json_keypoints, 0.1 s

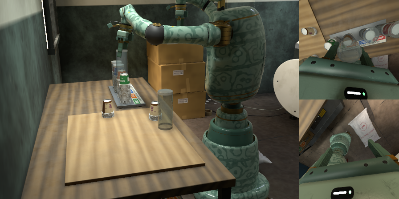R 350 -263 327, 0 0 -100, 0 -100 0, 110. L 572 234 245, 17 12 -98, 1 -99 -12, 61. Base. Camera 22 1720 519, 25 -92 -31, -97 -26 -2
{"right": {"points": [350.1, -263.5, 446.8, 349.9, -198.5, 326.7, 349.9, -328.5, 326.8]}, "left": {"points": [551.8, 219.7, 362.1, 572.7, 193.4, 240.0, 571.8, 274.0, 249.4]}, "base": [0.0, 0.0, 0.000]}

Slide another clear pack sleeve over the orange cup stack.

{"right": {"points": [350.0, -263.5, 446.6, 349.9, -198.5, 326.6, 349.9, -328.5, 326.7]}, "left": {"points": [551.5, 228.1, 354.0, 572.5, 198.1, 232.7, 571.6, 278.7, 239.6]}}
